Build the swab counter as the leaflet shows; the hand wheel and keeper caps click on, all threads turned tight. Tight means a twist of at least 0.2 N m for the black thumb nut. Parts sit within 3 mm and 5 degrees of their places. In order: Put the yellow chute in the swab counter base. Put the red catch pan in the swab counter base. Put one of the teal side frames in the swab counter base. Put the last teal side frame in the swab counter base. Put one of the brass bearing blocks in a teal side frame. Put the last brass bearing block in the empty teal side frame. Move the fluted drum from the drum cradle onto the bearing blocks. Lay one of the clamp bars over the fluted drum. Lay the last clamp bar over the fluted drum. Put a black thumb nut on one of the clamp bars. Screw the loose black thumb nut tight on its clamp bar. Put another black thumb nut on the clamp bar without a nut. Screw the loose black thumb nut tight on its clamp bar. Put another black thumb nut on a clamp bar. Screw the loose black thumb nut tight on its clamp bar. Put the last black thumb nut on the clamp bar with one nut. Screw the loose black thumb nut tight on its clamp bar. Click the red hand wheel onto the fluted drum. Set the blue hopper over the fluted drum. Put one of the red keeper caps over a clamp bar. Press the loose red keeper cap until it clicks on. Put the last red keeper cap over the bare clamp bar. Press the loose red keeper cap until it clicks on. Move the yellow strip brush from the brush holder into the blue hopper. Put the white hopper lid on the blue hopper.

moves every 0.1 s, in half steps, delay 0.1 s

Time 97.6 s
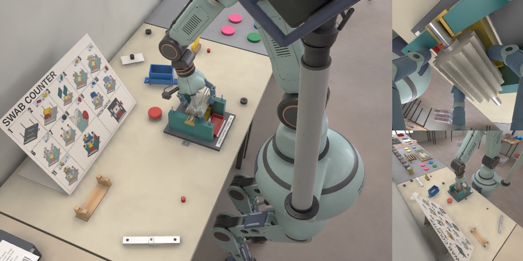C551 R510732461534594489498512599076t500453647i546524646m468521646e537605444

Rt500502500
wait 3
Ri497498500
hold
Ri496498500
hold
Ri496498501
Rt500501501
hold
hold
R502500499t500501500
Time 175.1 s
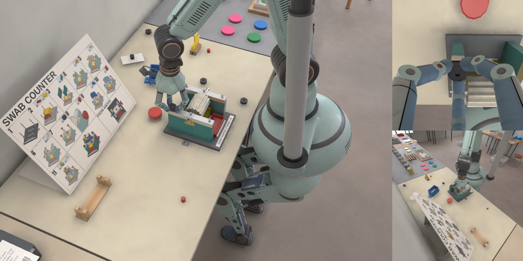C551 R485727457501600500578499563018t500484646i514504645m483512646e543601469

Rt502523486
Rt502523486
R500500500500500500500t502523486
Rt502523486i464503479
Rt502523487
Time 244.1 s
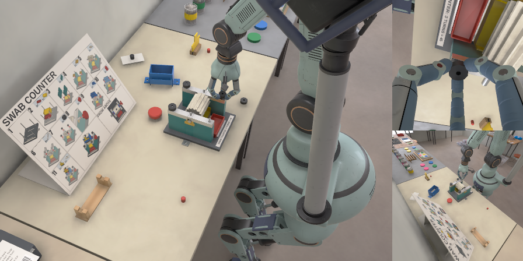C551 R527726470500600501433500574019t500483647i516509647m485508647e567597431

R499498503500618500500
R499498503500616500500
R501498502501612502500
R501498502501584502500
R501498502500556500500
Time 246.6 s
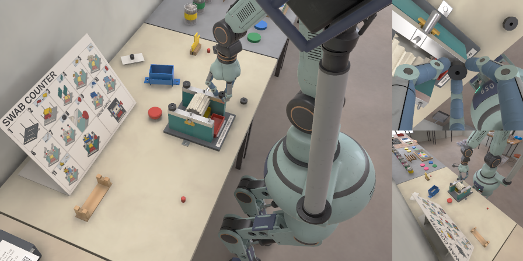C551 R527726470500600500600500501029t500478647i519512647m480511647e567596431

R500500500499380498500t500495500i504502500m496503500
R500500500500382500500t500499500m499501500
R500500500500384500500
R500500500502380499500m501500500
R500500500502382499500
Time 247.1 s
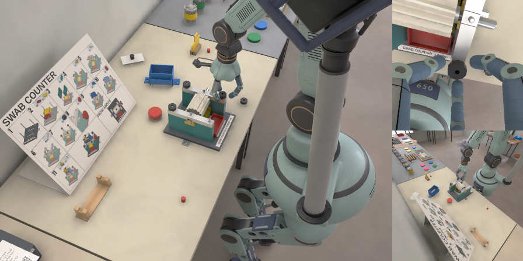C551 R527726470500600500542500591038t500473647i523514647m476513647e567597431

R500500500500382500500
R500500500500380500500
R500500500500380500500
R500500500501382497500
R500500500501382497500
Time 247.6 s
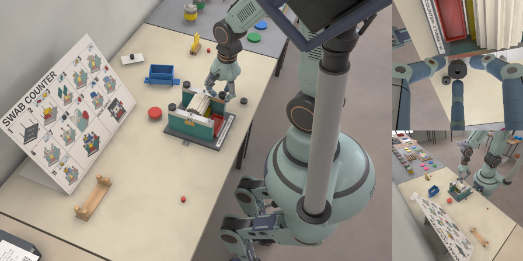C551 R527726470500600501437500577038t500473647i523514647m477513647e567597431

R500500500500382500500
R500500500500382500500
R500500500502384499500
R500500500502382499500
R500500500499382498500
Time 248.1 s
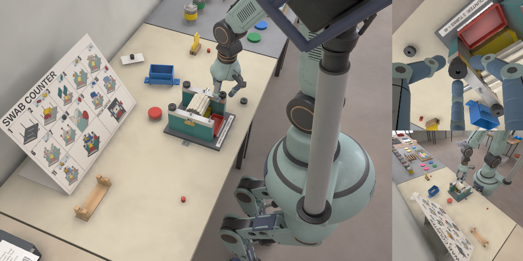C551 R527726470499600501403499477038t500473647i523514647m477513647e567596431

R500500500499380498500
R500500500502380499500
R500500500502382499500
R500500500502382499500
R500500500500380500500
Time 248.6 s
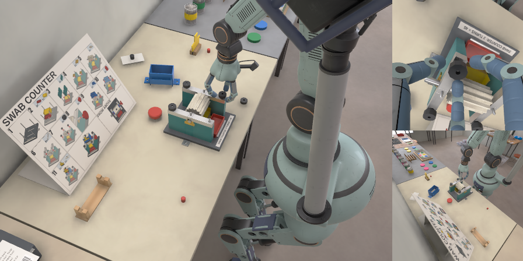C551 R527726470500600500478500403038t500473647i523514647m477513647e567597431

R500500500500380500500
R500500500502392499500
R500500500502432499500
R500500500500476500500
R500500500500496500500
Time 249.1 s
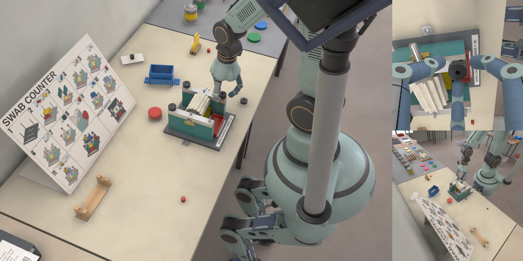C551 R527726470500600500551500414038t500473647i523514647m477513647e567597431

hold
Rt500506500i495497500m505497500
R502502499499500498500t500512500i489494500m511494500
Rt500512500i489493500m511494500
Rt500504499i494496498m506497498
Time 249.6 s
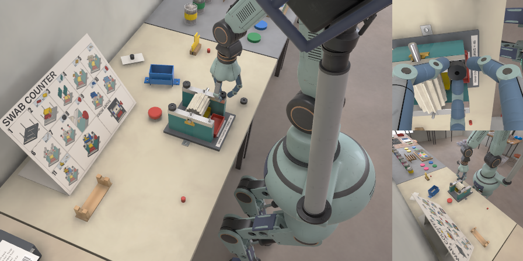C551 R527726470500600500552500414022t500481648i516510648m483511648e566597431

R499500498500510500500t500510494i487492492m514491491
R499502498500550500500t500519488i477487483m525485482
R500500500500594500500t500518489i478488485m522486484
R500498500500614500500t500518490i479489486m520486486
R500498500500618500500t500520489i477487484m523484483
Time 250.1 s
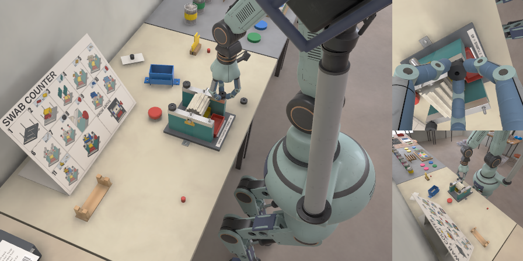C551 R527726470501600500495500400019t500482646i514509646m485510646e566597431

R500498500500620500500t500522488i475485481m526482481
R500498500500618500500t500523487i474484480m527481479
R501498502501618502500
R503498501501616502500
R503498501500620500500
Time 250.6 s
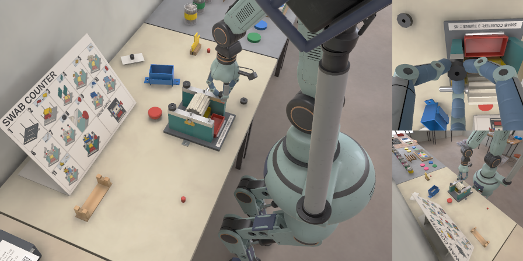C551 R527727470500600500408500462019t500482645i514509646m485510646e566597431

R503498501500612500500
R503498501500584500500
R502498499500558500500
R502498499500542500500
R503498501500540500500m526480479
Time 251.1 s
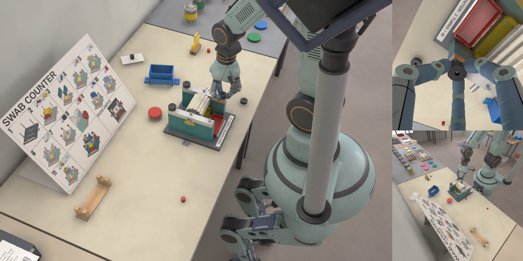C551 R527727470501600500406500533019t500482645i514509646m485510646e566597432

R503498501500540500500
R502498499500544500500
R502498499500572500500
R502498499500602500500
R504498499500616500500
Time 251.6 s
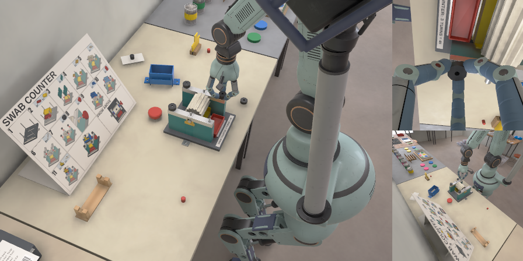C551 R527727470501600500442500582019t500482645i514509646m485510646e566597432

R504498499500618500500
R502498499500616500500m525479479
R502498499500616500500
R504498499500620500500
R503498497500620500500
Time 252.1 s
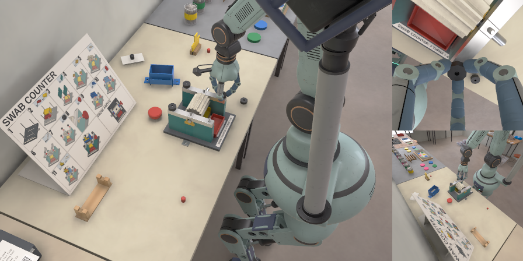C551 R527727470501600500548500588019t500482646i514509646m485509646e566597432

R501498497500618500500
R501498497500616500500
R501498497502618499500
R501498497502618499500
R499498498500620500500
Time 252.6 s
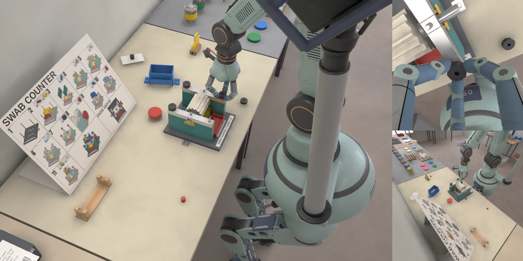C551 R527727470501600500600499495019t500482646i514509646m485509646e566597432

R499498498500612500500
R499498498500570500500
R499498498500524500500i475483481
hold
hold
